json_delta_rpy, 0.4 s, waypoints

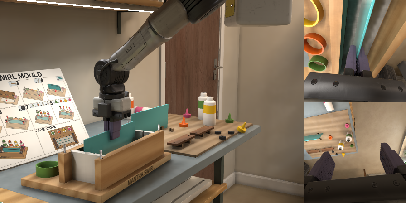R 250 -500 516, 0 0 -100, -49 -87 0, 94. L 460 386 115, 0 0 -100, -91 41 0, 3. Base. Camera 307 1485 388, 4 -99 -16, -100 -4 0

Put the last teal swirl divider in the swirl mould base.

{"right": {"position": {"x": 0.0, "y": 0.0, "z": 0.1}}, "left": {"position": {"x": 0.4, "y": -0.1, "z": -5.9}, "rotation": {"roll": 0.0, "pitch": -0.1, "yaw": 0.0}, "grip": 0.17}, "base": {"forward": -0.1, "left": -0.2, "turn_left": 0.0}}
